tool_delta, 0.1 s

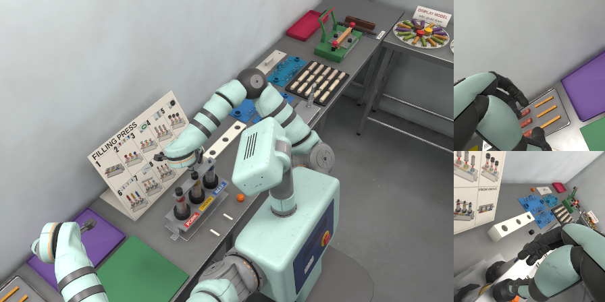R -106 933 773, 1 100 4, 35 -4 93, 29, tips 12 18 105, 22 58 107, 7 60 106. L -418 847 404, 0 100 0, 94 0 -35, 21, tips 14 -16 90, 14 -62 92, 5 -37 63. Base. Camera 1181, 0 75 67, 100 0 0

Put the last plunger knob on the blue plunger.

R503546512500500500517t500493499i499510498m500508499 L501502499500500500499t500500501m500500500 B500500500
